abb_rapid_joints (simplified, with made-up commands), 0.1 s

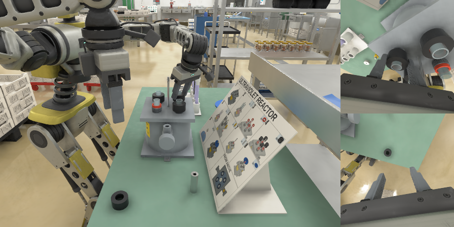R joints 136 65 -121 94 -71 100 -20, 419 -380 331, 0 0 -100, 71 -71 0, 58. L joints 93 9 -94 69 -76 106 -149, 446 48 201, -30 17 -94, -50 -87 0, 46. Torso joints 376. Base. Camera 641 -725 523, -26 85 -45, 96 29 1
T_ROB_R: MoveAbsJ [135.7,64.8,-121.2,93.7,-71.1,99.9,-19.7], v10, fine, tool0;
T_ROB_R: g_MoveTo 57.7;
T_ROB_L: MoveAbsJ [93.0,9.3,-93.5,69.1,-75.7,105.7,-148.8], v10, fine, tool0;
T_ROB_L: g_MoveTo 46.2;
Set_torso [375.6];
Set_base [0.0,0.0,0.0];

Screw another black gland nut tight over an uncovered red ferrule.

T_ROB_R: MoveAbsJ [135.7,64.7,-121.2,93.8,-71.0,100.0,-19.6], v10, fine, tool0;
T_ROB_L: MoveAbsJ [92.1,12.9,-91.9,70.3,-72.7,102.7,-132.2], v150, fine, tool0;
T_ROB_L: g_MoveTo 57.2;
